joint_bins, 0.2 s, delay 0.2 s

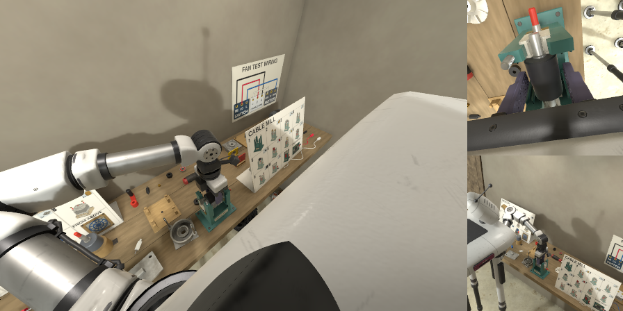R joints -33 106 85 136 75 82 -13, 503 -198 130, 0 1 -100, -100 -1 0, 49. Torso joints 662. Base. Camera 232 -54 607, 54 -48 -69, -66 -75 0

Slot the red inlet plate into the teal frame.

125 134 112 123 112 136 132 115 128 128 128 128
